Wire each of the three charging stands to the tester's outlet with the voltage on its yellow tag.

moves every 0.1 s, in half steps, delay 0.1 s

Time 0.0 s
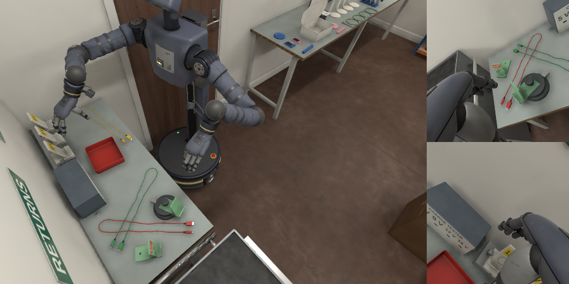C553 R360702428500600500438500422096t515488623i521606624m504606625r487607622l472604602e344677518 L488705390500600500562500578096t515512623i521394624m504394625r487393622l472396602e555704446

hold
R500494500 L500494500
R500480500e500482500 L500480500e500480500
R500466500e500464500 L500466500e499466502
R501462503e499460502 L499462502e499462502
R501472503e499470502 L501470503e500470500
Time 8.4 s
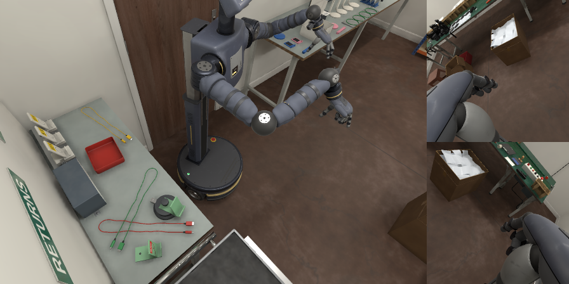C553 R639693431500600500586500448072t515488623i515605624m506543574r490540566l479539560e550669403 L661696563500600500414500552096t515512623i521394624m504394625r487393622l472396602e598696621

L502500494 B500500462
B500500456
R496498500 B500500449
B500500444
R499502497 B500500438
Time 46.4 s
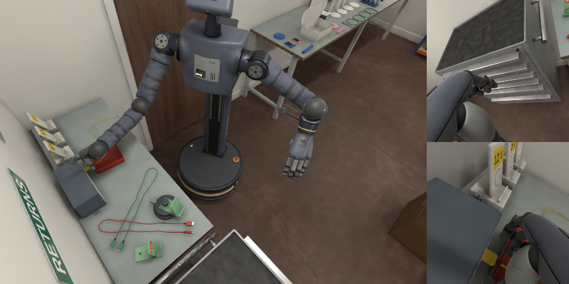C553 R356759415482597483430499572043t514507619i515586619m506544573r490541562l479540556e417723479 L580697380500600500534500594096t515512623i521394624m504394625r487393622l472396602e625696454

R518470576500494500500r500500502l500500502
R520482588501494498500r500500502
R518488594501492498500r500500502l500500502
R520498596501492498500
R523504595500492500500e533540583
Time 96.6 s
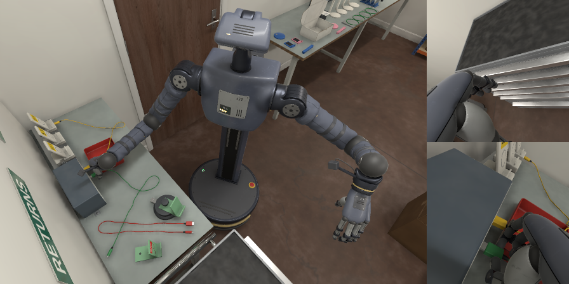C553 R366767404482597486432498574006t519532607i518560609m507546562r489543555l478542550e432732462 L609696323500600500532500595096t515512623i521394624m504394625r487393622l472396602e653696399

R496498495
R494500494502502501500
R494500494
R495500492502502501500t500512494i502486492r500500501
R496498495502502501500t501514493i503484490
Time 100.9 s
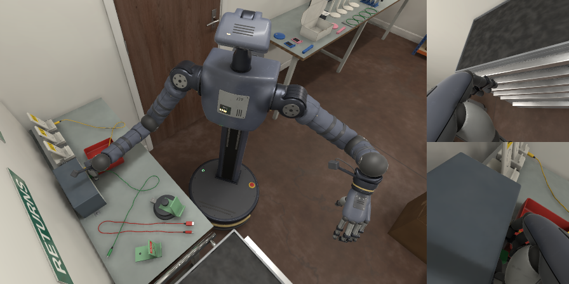C553 R363766401484597483435503576006t517532607i518560609m507546562r490543556l478542551e430731458 L609696323500600500532500595096t515512623i521394624m504394625r487393622l472396602e653696399

R494498494
R493498493
hold
hold
hold
R492498490501500503500
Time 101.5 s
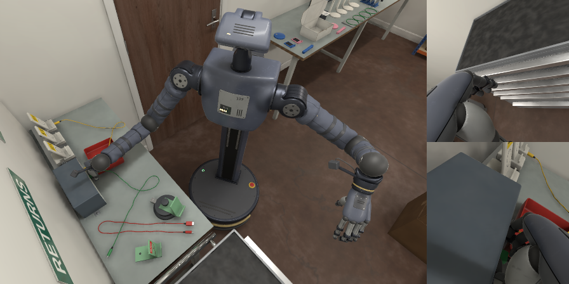C553 R363766401485597483435503576006t516532607i518560609m507546562r490543556l478542551e430730457 L609696323500600500532500595096t515512623i521394624m504394625r487393622l472396602e653696399

R490496489504502505500
R491496487504502505500
hold
hold
hold
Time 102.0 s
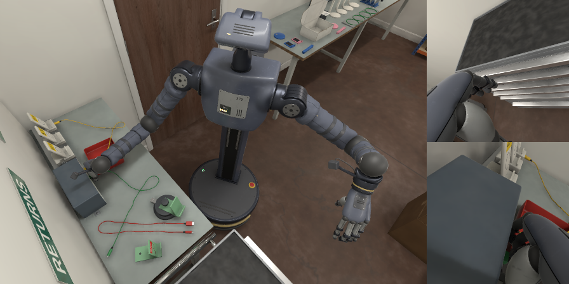C553 R362766400482597486436499577006t516532607i518561609m507546562r490543556l478542551e430730456 L609696323500600500532500595096t515512623i521394624m504394625r487393622l472396602e653696399

hold
R496498495500496500500
R498498496500494500500
R500500500500494500500
R502500501500494500500
R502500501502496501500
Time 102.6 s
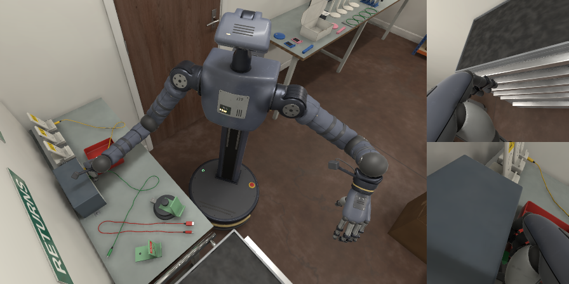C553 R363766400482597485433499574006t517532607i518560609m507546562r490543556l478542551e430730458 L609696323500600500532500595096t515512623i521394624m504394625r487393622l472396602e653696399

Rt505520488i505480486
Rt504516491i503483489r500500499
R503500499t504512494i503487493m500500499l500500499
Rt503513493i503486492
Rt502516492i502484490l500499500
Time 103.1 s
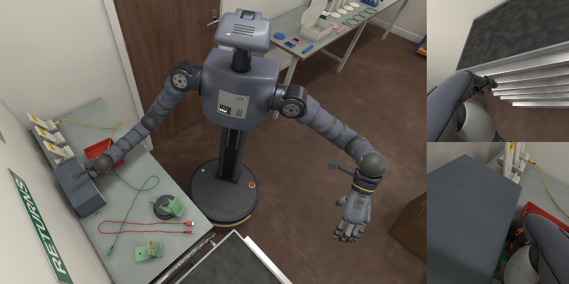C553 R363767401482597486433498574006t519532607i521560609m507546562r490543555l478542550e430731458 L609696323500600500532500595096t515512623i521394624m504394625r487393622l472396602e653696399

Rt502518490i502482488m500500501l500500501
Rt502514493i501484490
R502500501t501505498i502494497m500500501l500501500
Rt501499500i502500500m500500499l500500499
Rt501498500i502502500
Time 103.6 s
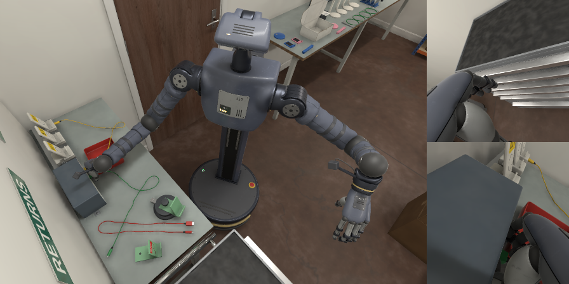C553 R363766401482597486432498574007t519531607i519561609m507546562r490543555l477542550e430731458 L609696323500600500532500595096t515512623i521394624m504394625r487393622l472396602e653696399

Rt500496501i501504500
R500500500t500495500i501504500
Rt499495500i499507499m500499505r500497503l501500501
R501494503t499498499i498505499m500498507r500498506l501499504
R502486504t499500499i498502499m500499506r500499505l501497507
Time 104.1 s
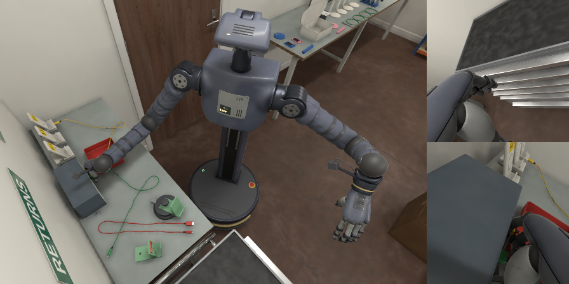C553 R363766401482597486432498574016t518525607i519568608m507544566r490541558l478542551e430731458 L609696323500600500532500595096t515512623i521394624m504394625r487393622l472396602e653696399

R505476503t499501499i498500499m500500506r500499507l501498504
R512468500500498500500m500500506l501498504
R528462497500490500500r500499504l501499503
R547462490501482498500r500500502
R568466482503474499500m500500501e505504522
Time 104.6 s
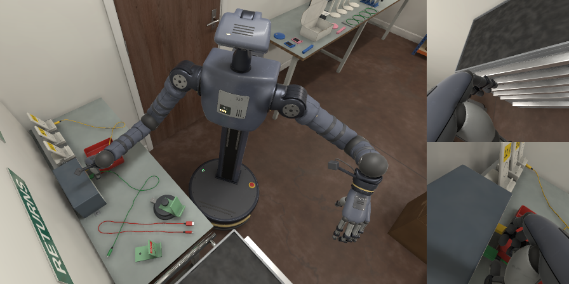C553 R369758400483597485427498569015t518526606i517568608m507544573r490540565l479538558e430731461 L609696323500600500532500595096t515512623i521394624m504394625r487393622l472396602e653696399

R585470474504464498500l500500501e507504526
R595476466504452498500e507504526
R597478460506444499500l500501501
R597480455507440497500
R597480455507438497500
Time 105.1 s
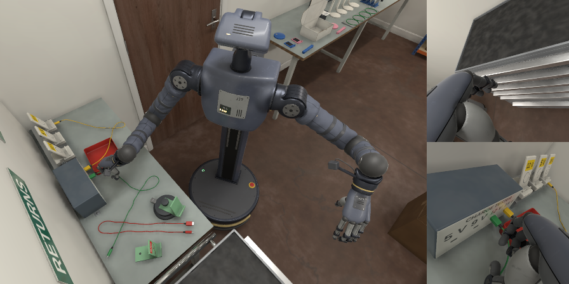C553 R398750389493598484403497524014t518526606i517568608m507544574r490540566l478539559e432732467 L609696323500600500532500595096t515512623i521394624m504394625r487393622l472396602e653696399

R597482455506438499500e492494505
R597482452506438499500e489492495
R597480452506438499500e491494485
R597480452506438499500e493496477
R597480452506438499500e493496470
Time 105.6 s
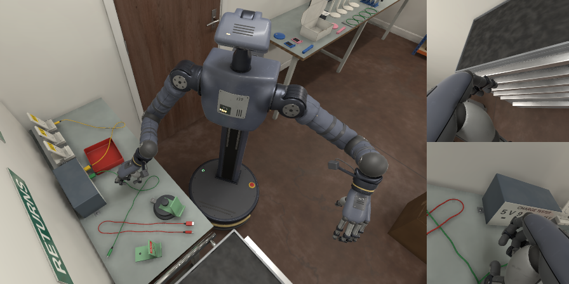C553 R422746378500599488404497472014t518526606i517568608m507544574r490540566l478539559e430731464 L609696323500600500532500595096t515512623i521394624m504394625r487393622l472396602e653696399

R598482454507438497500e495496463
R598486454506438499500
R601492453503440502500
R601498453503442502500
R600500455503444502500
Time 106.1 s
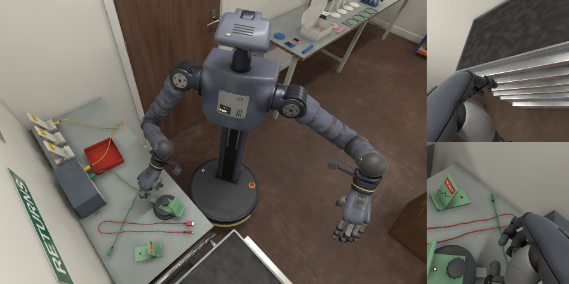C553 R452743365504600496439499421014t518526606i517568608m507544574r490540566l478539559e431730453 L609696323500600500532500595096t515512623i521394624m504394625r487393622l472396602e653696399

R602500456502444504500
R603498454502442504500
R603498454502442504500e515492439
R599504456502444504500
R581530462502454501500
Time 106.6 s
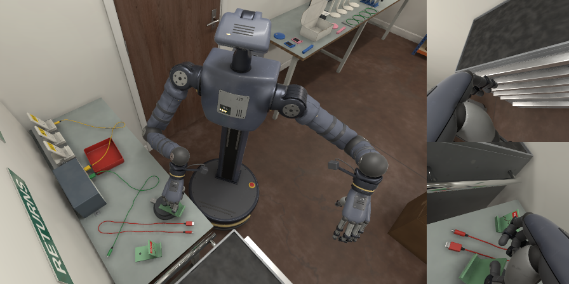C553 R477743355500600499483499402014t518526606i517568608m507544574r490540566l478539559e436729437 L609696323500600500532500595096t515512623i521394624m504394625r487393622l472396602e653696399

R562556470502466501500
R532572483500480500500
R510576492
R498572499
R496558500
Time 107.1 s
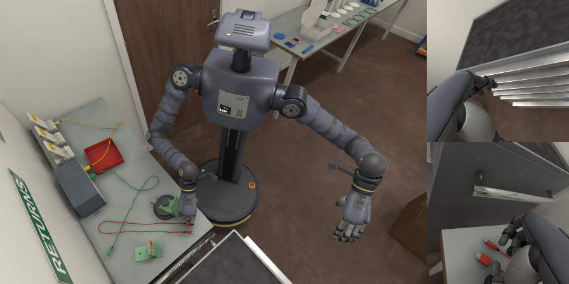C553 R486760350500600500500500400014t518526606i517568608m507544574r490540566l478539559e440732438 L609696323500600500532500595096t515512623i521394624m504394625r487393622l472396602e653696399

R498546499
R498534499500500500500
R500518500
hold
R500500500
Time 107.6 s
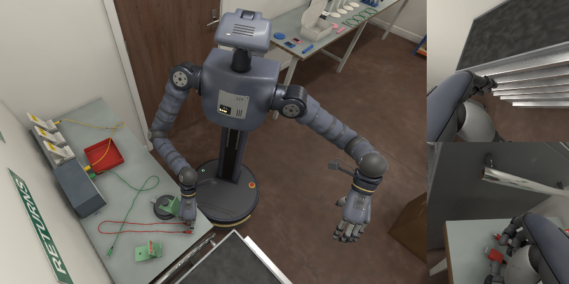C553 R486768350500600500500500400014t518526606i517568608m507544574r490540566l478539559e441733441 L609696323500600500532500595096t515512623i521394624m504394625r487393622l472396602e653696399

hold
R500502500
R502516497
R506532494500502500500
R506536494
R503536495
R501528498
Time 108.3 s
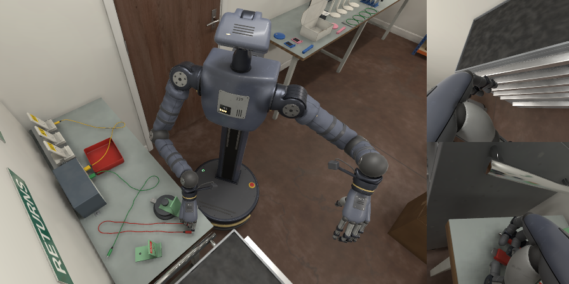C553 R487775349500600500499500400014t518526606i517568608m507544574r490540566l478539559e443735441 L609696323500600500532500595096t515512623i521394624m504394625r487393622l472396602e653696399

R501520498
R500510493
R498502485
R495500485i500500501
R492502490
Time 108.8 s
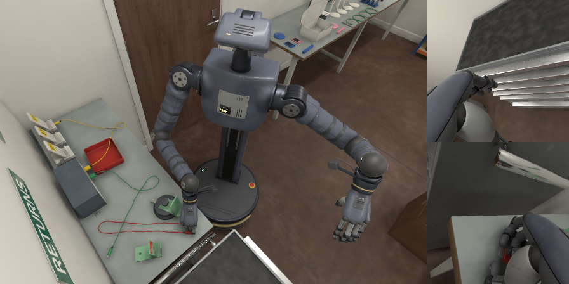C553 R486778346500600500499500400014t518526606i517567607m507544574r490540566l478539559e444735440 L609696323500600500532500595096t515512623i521394624m504394625r487393622l472396602e653696399

R490502501
R485500509
R483502508i499501501e483494508
R483502504
Ri499501501
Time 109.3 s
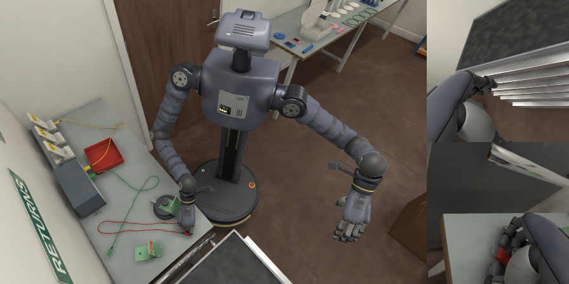C553 R483778347500600500499500400014t518526606i517567607m507544574r490540566l478539559e441734441 L609696323500600500532500595096t515512623i521394624m504394625r487393622l472396602e653696399

R496502500
hold
Ri499502501
hold
Rt500505500i500496500
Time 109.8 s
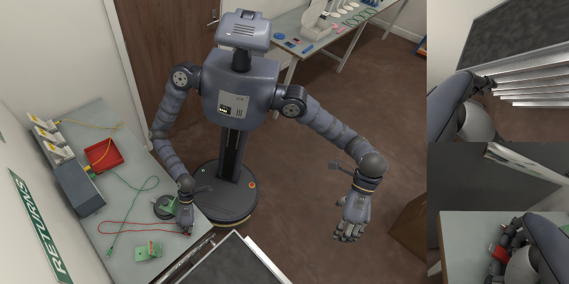C553 R482778347500600500499500400014t518526606i517567607m507544574r490540566l478539559e441734441 L609696323500600500532500595096t515512623i521394624m504394625r487393622l472396602e653696399

hold
Ri501495500
Rt500502500i500496500
Ri500496501
Rt500497500i500500501
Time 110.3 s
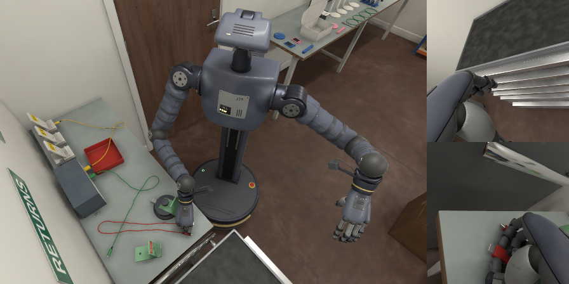C553 R482778347500600500499500400007t518531606i518562607m507544574r490540566l478539559e441734441 L609696323500600500532500595096t515512623i521394624m504394625r487393622l472396602e653696399

Rt501509495i502490495m500500499r500500499l501500499
Rt502521488i504481487m500500497r500500497l501500497
Rt503525485i505478484
Rt502522487i504480486m500500497r500500497
Ri504479487m500500497r500500497l500500498
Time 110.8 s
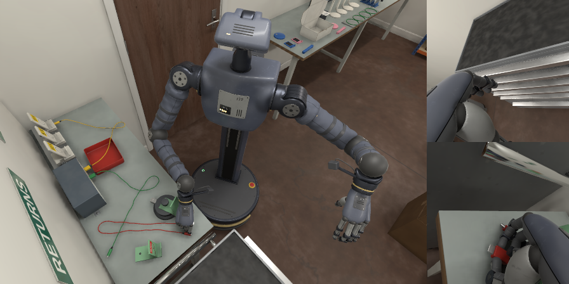C553 R482778347500600500499500400005t518532606i519561607m507544571r490540563l479539557e441734441 L609696323500600500532500595096t515512623i521394624m504394625r487393622l472396602e653696399

Rt502520489i504480489m500500497l501500498
R500500496500502500500t502518490i503482490m500500497r500500497l501501498
R500498488500506500500t501516491i503484490m500500497r500501497l500501498
R505498482500508500500t501514492i503486492m500500497l500500498
R510498478500512500500t500511494i501488493m500500497r500501498l500500498
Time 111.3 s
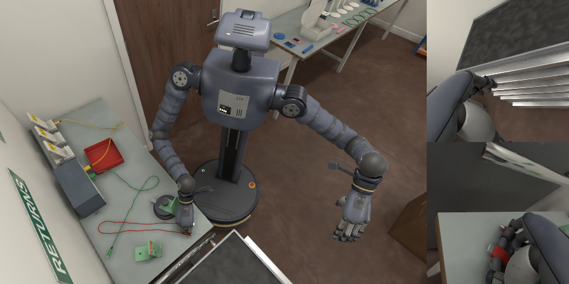C553 R483778345500600500495500400005t518533606i521561608m507544566r490540559l479540553e443734439 L609696323500600500532500595096t515512623i521394624m504394625r487393622l472396602e653696399

R518498483500512500500t501510495i500489494m500500497r500501498l500501498
R529498492500510500500t501509495i500490494m500501498
R534500498500508500500t501508496i502490495r500501499
R536500499500506500500i501491495r499501499l500501499
R532502499500506500500t501507496
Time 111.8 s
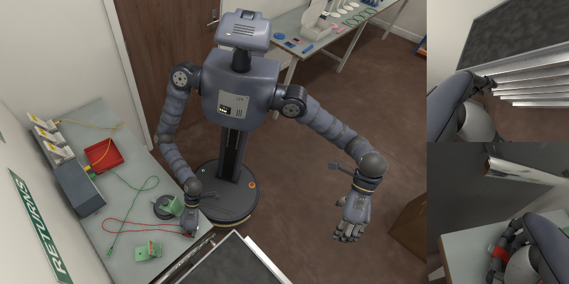C553 R490778343500600500486500401006t518532606i518561608m507545563r490542557l478541551e451736436 L609696323500600500532500595096t515512623i521394624m504394625r487393622l472396602e653696399

R524504499r500501499
R516504501t500507496
hold
hold
hold
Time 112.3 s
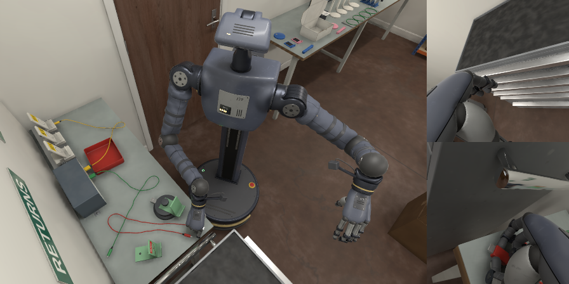C553 R494778342500600500485500401006t518532606i518561608m507545563r490542556l478542551e454737435 L609696323500600500532500595096t515512623i521394624m504394625r487393622l472396602e653696399

Rt500504498i501495498
Rt501500500i500499500
Rt500498500i500501500
Rt500497500i500503500
Rt499496500i499504500
Rt499493501i499508500m500499503r500499502l500499501
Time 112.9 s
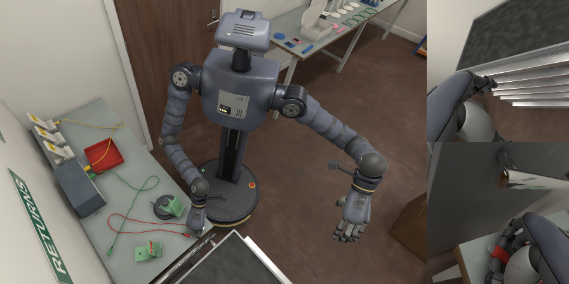C553 R494778343500600500485500401011t518529606i518563607m507545563r490542556l478542551e454737435 L609696323500600500532500595096t515512623i521394624m504394625r487393622l472396602e653696399

Rt499494501i499508500m500499506r500498506l501497503
Rt499495500i499507501r500499505l500499504
Rt498497500m500500506r500499503l500499503
Rm500500506r500500506l500499506
Rt500505499i500497499m500500504r500499504
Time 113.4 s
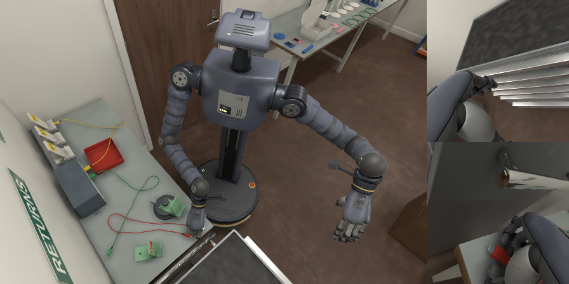C553 R494778343500600500485500401019t516523606i517570607m507544573r490540564l478539557e454737435 L609696323500600500532500595096t515512623i521394624m504394625r487393622l472396602e653696399

Rt501510497i501492497m500500499r500500501l501500501
Rt502515495i502487495m500500497r500500497l501501497
Rt502512496i502489496m500500497l501501497
Rt500493502i499506503m500500502r500500502l500500502
Rt500492503i499507504r500500502l500499504
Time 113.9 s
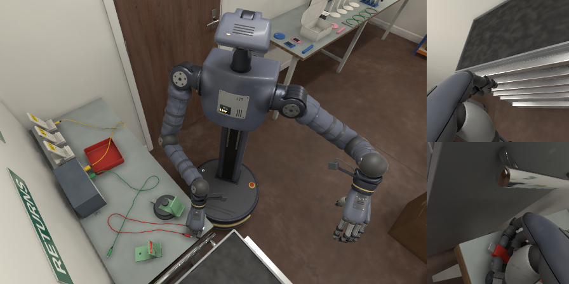C553 R494778343500600500485500401006t518532604i518563605m507544571r491540562l479540556e454737435 L609696323500600500532500595096t515512623i521394624m504394625r487393622l472396602e653696399

R497500501499502494500t499490503i498509504m500500504l500499503
R493500500497504486500t500496501r500500502
R487502501497504479500t499500500
R483504504496504476500
R483504504496506476500t500501500
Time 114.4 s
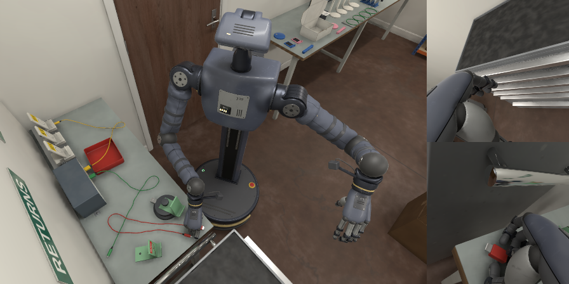C553 R493778343514599497482500402017t517525607i517570608m507544574r491540566l479539559e451737439 L609696323500600500532500595096t515512623i521394624m504394625r487393622l472396602e653696399

R486504503497506479500
R492504502499504487500i500500501
R496506502i500500501
R497508501501500498500i500499500
hold
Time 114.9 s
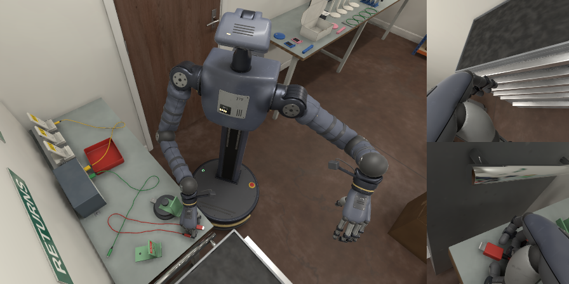C553 R491778343524597495480500402017t517525607i517570608m507544574r491540566l479539559e450737442 L609696323500600500532500595096t515512623i521394624m504394625r487393622l472396602e653696399

hold
Rt500504500i500496500
Ri501495500
R499506502500500500500t500504500i501495500
Ri501495500
Ri500495500
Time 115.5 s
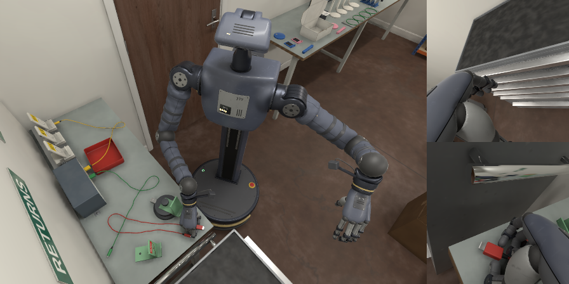C553 R491778343524597495480500402011t518528606i518565608m507544574r491540566l479539559e449737442 L609696323500600500532500595096t515512623i521394624m504394625r487393622l472396602e653696399

Rt499502500i500495500
Rt499503500i500495500
Rt500504500i501496500
Rt501511496i502490495m500500498r500500499l500501499
Rt503522488i505480486m500500497r500500497l500500498
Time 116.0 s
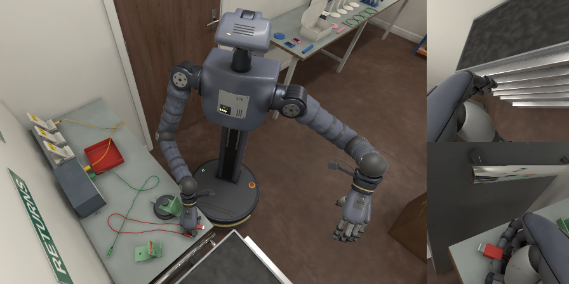C553 R491778343524597495480500402006t518531606i518560608m507544574r491540566l479539559e449737442 L609696323500600500532500595096t515512623i521394624m504394625r487393622l472396602e653696399

Rt504530480i507473477m500500497l501500497
Rm500500497r500500497l501501497
Rt503530479i507472477m500500497r500500497l501501497
Rt502529480i507472478m500500497
Rt501528481i506473479m500500497r499500497l500500498
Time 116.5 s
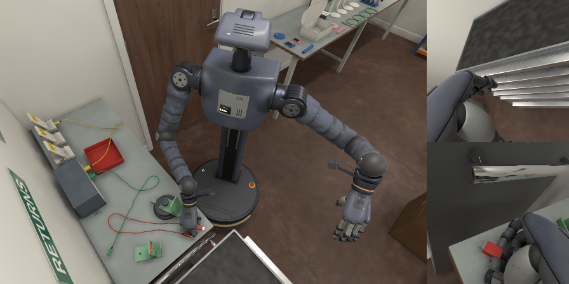C553 R491778343524597495480500402005t520532607i518560608m507544569r491540561l479540555e449737442 L609696323500600500532500595096t515512623i521394624m504394625r487393622l472396602e653696399

Rt501526482i506473480m500500497r499500497l500500498
Ri506474481m500500497l500500498
R498502499t501525483m500500497r500501498l500501498
R500498500t500524484i505475482m500500497r500501498
R500492500m500501498
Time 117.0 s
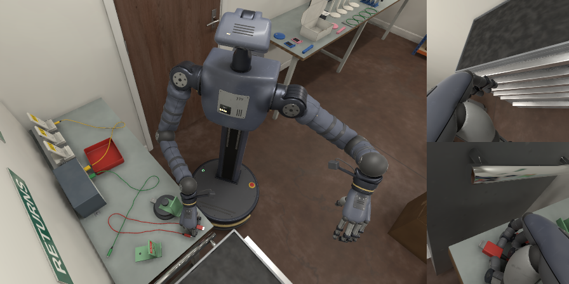C553 R491778343524597495480500402005t520532607i518560609m507544565r490540558l479541552e449737442 L609696323500600500532500595096t515512623i521394624m504394625r487393622l472396602e653696399

R500484500t500522486i505477484m500501498r500501499l500501499e492496495
R498474499t500518489i504481487m500501498r500501498l500501498
R496466500t499513492i503484490m500501498
R490450494t498509494i502487493r500501498
R479438492500504500500r500502499
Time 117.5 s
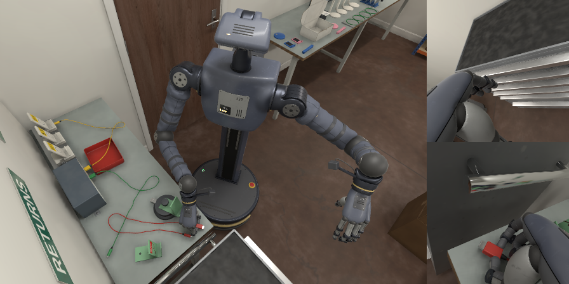C553 R491771343524597495480500402006t519532607i518560609m507545562r490542555l478542550e447736440 L609696323500600500532500595096t515512623i521394624m504394625r487393622l472396602e653696399

R459434490500516500500m500500501
R435436490500532500500
R417446492500550500500
R407456493500562500500t500512493i503485490r499500501l500500501
R403462495502566501500t500515492i504483489e504498486
